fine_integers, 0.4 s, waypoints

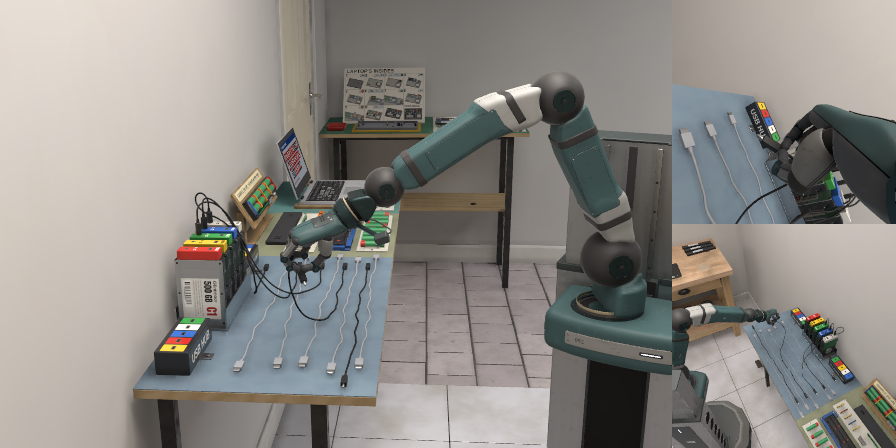R 405 -509 152, 1 -39 -92, 74 -61 27, 0, tips 18 38 106, 19 53 108, 7 45 62. Base. Camera 1588 312 681, -81 -50 -29, -52 85 -2
40489,-50935,15154,25213,11272,-2141,0,1753,3845,10606,1904,5253,10758,650,4514,6242,0,0,0

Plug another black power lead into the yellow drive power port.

35137,-57134,21588,21379,11888,-6276,0,1892,4974,9983,2123,4188,10095,650,4522,6240,5,0,6
